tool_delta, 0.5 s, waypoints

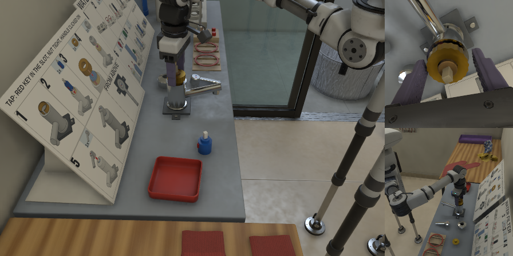R -40 464 754, 0 100 0, -29 0 -96, 60. Camera 575, 1 66 75, 100 -1 0

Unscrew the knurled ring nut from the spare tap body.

R500500500500500621500
